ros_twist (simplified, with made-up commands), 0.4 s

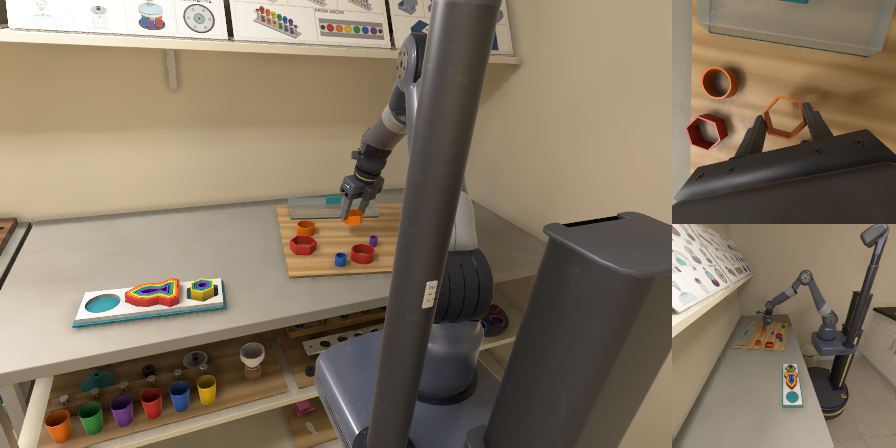R 594 -98 81, 29 7 -95, 26 -97 1, 53. Base. Camera -360 388 558, 82 -37 -44, -38 -92 7

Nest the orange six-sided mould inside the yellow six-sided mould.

twist: {linear: {x: -0.113, y: 0.280, z: 0.001}, angular: {x: 0.01, y: 0.01, z: 0.46}}
gripper: {position: 0.045}
cmd_vel: {linear: {x: 0.000, y: 0.000}, angular: {z: 0.000}}
